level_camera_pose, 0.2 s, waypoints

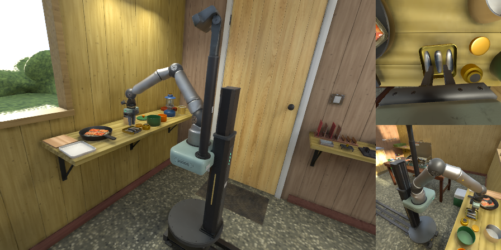R -391 458 1295, 0 100 0, 45 0 90, 24. Base. Camera 523, 2 32 95, 100 -7 0
R402614574500600500545500590024 B500500500

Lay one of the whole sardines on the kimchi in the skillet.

R402615574500600500545500589024
